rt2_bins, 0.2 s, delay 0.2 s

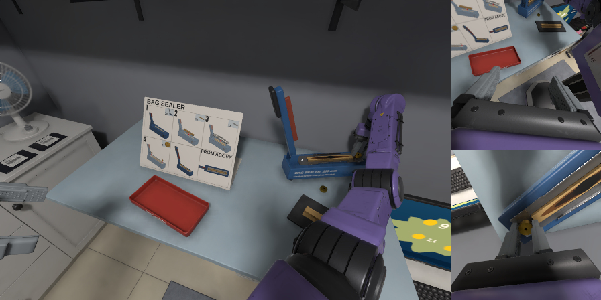R 139 -850 939, 0 -1 -100, 93 37 0, 24. L 449 47 1167, -22 -75 -62, -97 26 3, 94. Base. Camera 110 -59 1452, 54 -53 -65, -71 -71 0

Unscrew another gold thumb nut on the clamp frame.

0 128 128 128 129 128 212 212 128 128 128 128 128 128 0 128 128 128
